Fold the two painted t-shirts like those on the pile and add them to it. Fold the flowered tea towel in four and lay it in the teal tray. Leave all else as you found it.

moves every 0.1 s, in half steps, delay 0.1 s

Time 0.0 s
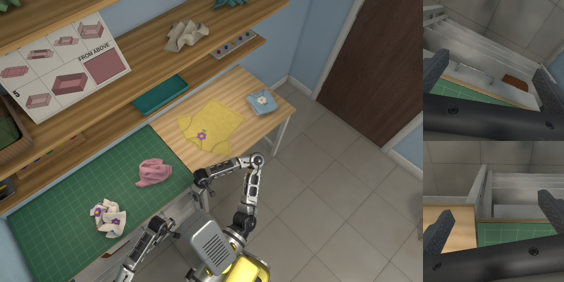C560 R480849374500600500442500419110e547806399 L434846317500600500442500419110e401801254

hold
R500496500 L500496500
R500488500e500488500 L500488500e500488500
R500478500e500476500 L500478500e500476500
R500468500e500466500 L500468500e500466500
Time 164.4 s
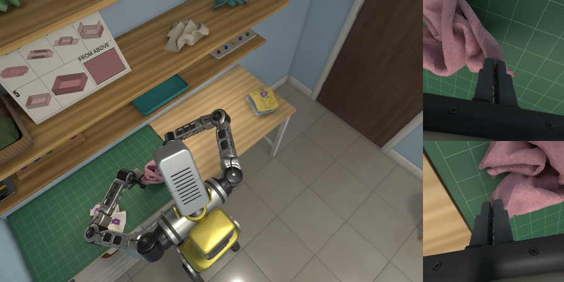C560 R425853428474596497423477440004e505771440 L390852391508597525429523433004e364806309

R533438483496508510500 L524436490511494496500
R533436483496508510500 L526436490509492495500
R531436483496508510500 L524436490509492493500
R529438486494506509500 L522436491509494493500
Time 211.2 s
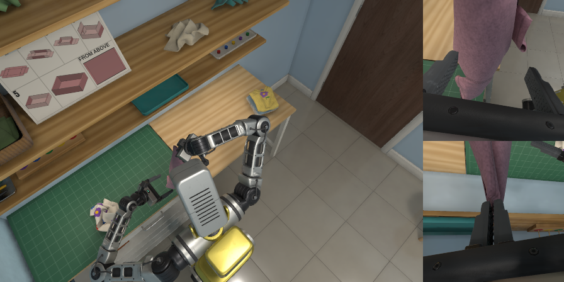C560 R457758390452580535452509413004e543736407 L436810372563546563564514425088e379807272

R495502503511492496500 L486500500498502498500
R493502505521482493500 L472500499497504495500
R491504505526480492500 L464500500495504493500
R491504505526480490500 L465500500495504493500
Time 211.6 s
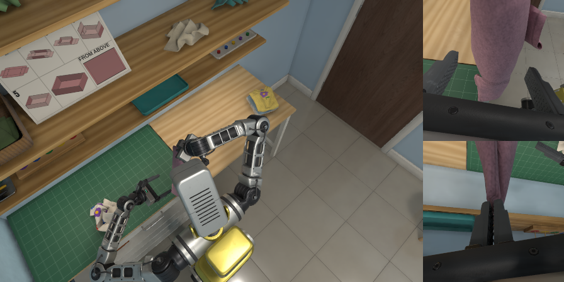C560 R457758390452579537456515411004e542736407 L434810372564546562564513424088e379807272

R489502506526480490500 L467500501495506495500
R489502506526480492500 L467500501495506495500
R491504507526480492500 L465500500495504495500
R491504505526480490500 L466500498495504495500
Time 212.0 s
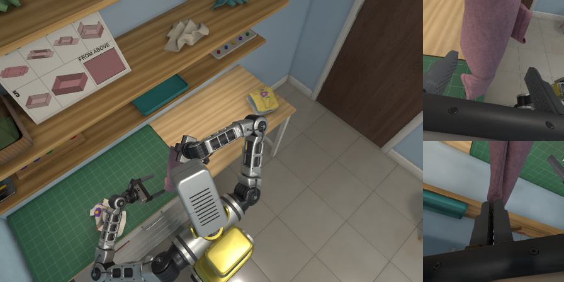C560 R454758392450574546474537411004e540735406 L426810372569545557561506421088e379807272

R489502504526480490500 L468500499495504495500
R489502504526480492500 L467500501497506495495
R491502507526482490500 L472500508499508496500
R491502507526484488500e495492493 L478502513500510498496
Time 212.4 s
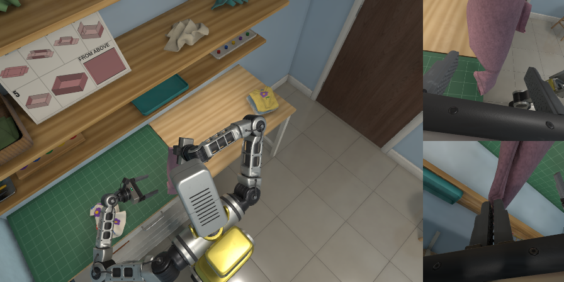C560 R452759393447568552490555417004e538735407 L418810372573544553558501419083e379807274

R489504506526484488500e493490493 L479502515500512498500
R489504504526486488500 L479502515500512498496
R489504506526486488500 L479502515500512498500
R489504506526484488500 L477504515500512498495
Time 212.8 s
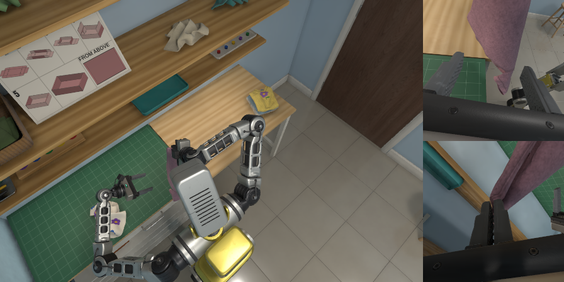C560 R450760394447562557503569428004e536733406 L414810374577543547552500415075e379808281

R491504507526484488500 L477504515500512500500
R491502507526486488500 L479502515502512500496
R489502504524486488500 L479502515502510498500
R489502502524486490500 L480502513500510498500
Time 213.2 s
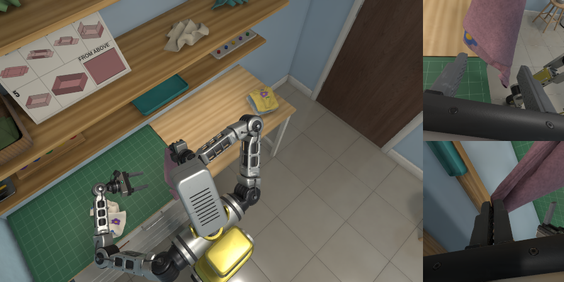C560 R448761396445554564519582446004e535733405 L409811378582541539543500410066e380807289

R493502503515492492500 L489502508
hold
hold
L500500500500500500500
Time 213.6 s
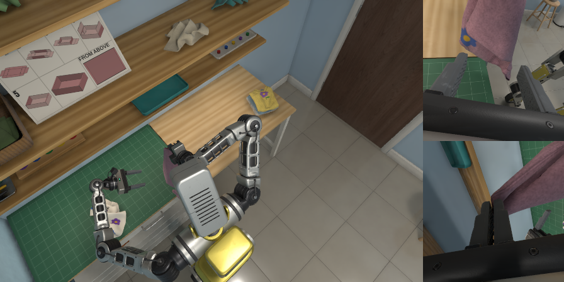C560 R446761396444550566527586458004e533733405 L406811380585540535538500408066e381806293

hold
hold
hold
hold
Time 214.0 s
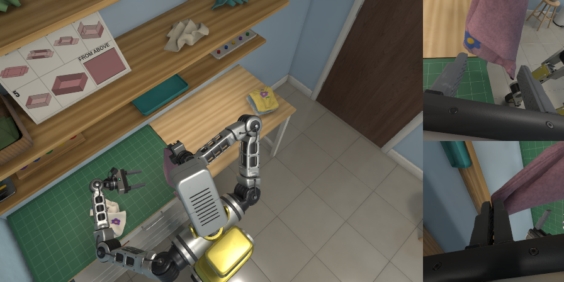C560 R446761396444550566527586457004e533733405 L406811380585540535538500408066e381806294

hold
hold
hold
hold
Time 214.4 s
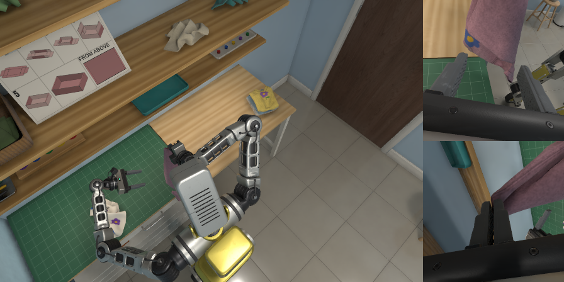C560 R446761396444550566527586457004e533733405 L406811380584541535538500408066e381806294

hold
hold
hold
hold
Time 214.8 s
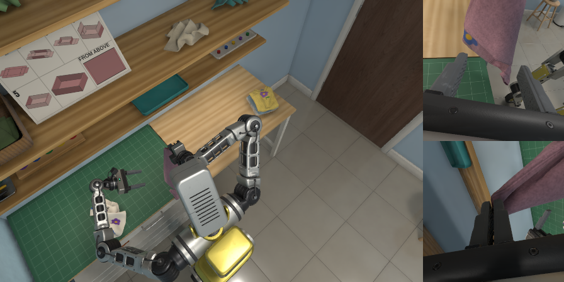C560 R446761396444550566527586457004e533733405 L406811380584541535538500408066e381806294

hold
hold
hold
hold
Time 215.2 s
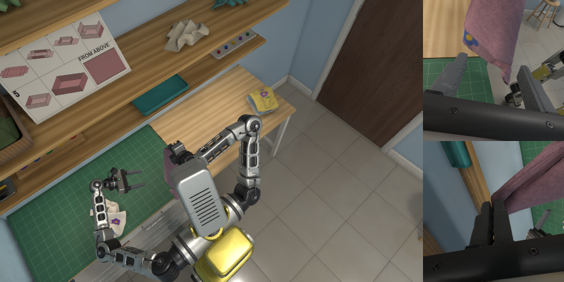C560 R446761396444550566527586457004e533733405 L406811380584541535538500408066e381806294

hold
hold
hold
hold
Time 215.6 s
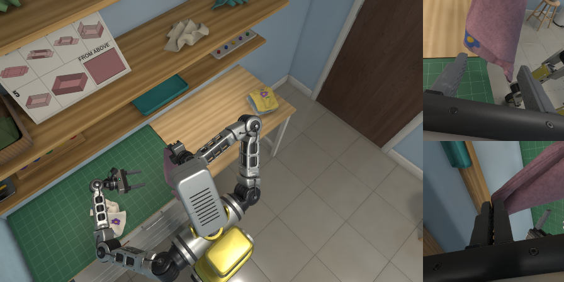C560 R446761396444550566527586457004e533733405 L406811380584541535538500408066e381806294

hold
hold
hold
hold
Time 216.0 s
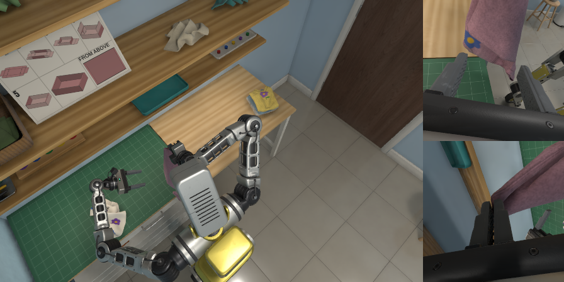C560 R446761396444550566527586457004e533733405 L406811380584541535538500408066e381806294

hold
hold
hold
hold
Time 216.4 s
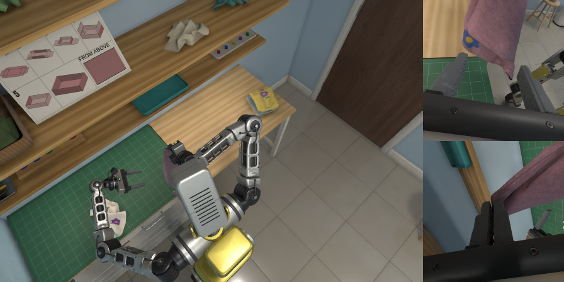C560 R446761396444550566527586457004e533733405 L406811380584541535538500408066e381806294

hold
hold
hold
hold
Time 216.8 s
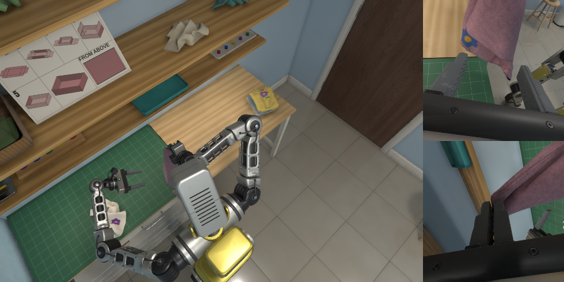C560 R446761396444550566527586457004e533733405 L406811380584541535538500408066e381806294

hold
hold
hold
hold
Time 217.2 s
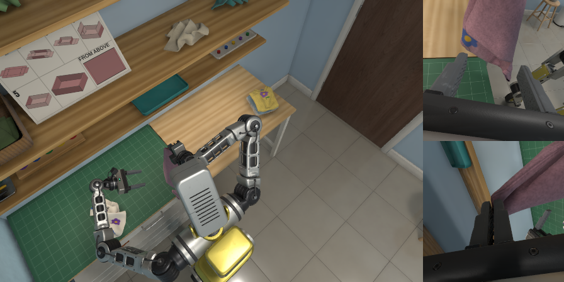C560 R446761396444550566527586457004e533733405 L406811380584541535538500408066e381806294

hold
hold
hold
hold
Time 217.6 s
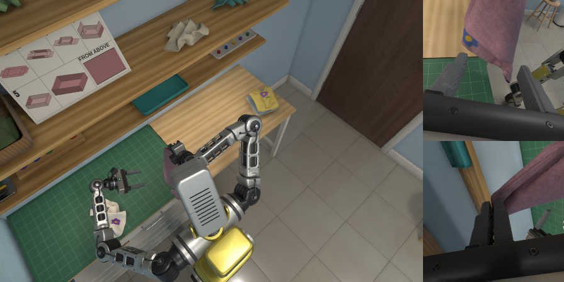C560 R446761396444550566527586457004e533733405 L406811380584541535538500408066e381806294

hold
hold
hold
hold
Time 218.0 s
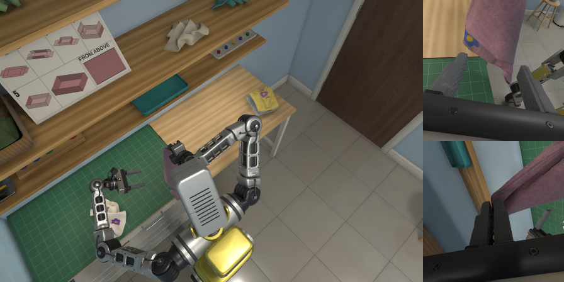C560 R446761396444550566527586457004e533733405 L406811380584541535538500408066e381806294

hold
hold
R496500497503490505500e526492490
R494500497507480509500e550486482
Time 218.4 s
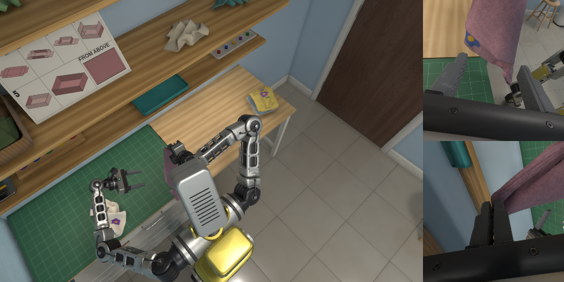C560 R446761396443550566527586458004e533733405 L406811380584540535538500408066e381806294

R496498497508476511500e558488481
R496500497508476511500e553494486
R497500495508478511500e546502491
R497500495508478511500e541508497
